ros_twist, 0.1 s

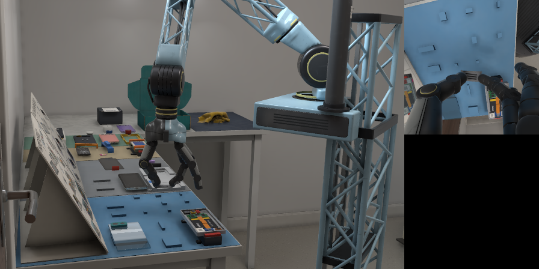R 317 487 903, 1 1 -100, -81 -59 -1, 22, tips 0 -22 176, 30 95 176, 0 24 178, -30 95 176. Base. Camera -505 1652 1336, 51 -84 -21, -85 -52 3

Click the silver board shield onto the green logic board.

twist: {linear: {x: -0.242, y: 0.039, z: -0.017}, angular: {x: 0.00, y: -0.05, z: 0.44}}
gripper: {position: 0.007}
thumb: {thumb_x: 0.000, thumb_y: 0.000, thumb_z: 0.000}
index: {index_x: 0.000, index_y: 0.000, index_z: 0.000}
middle: {middle_x: 0.000, middle_y: 0.000, middle_z: 0.000}
ring: {ring_x: 0.000, ring_y: 0.000, ring_z: 0.000}
cmd_vel: {linear: {x: 0.000, y: 0.000}, angular: {z: 0.00}}
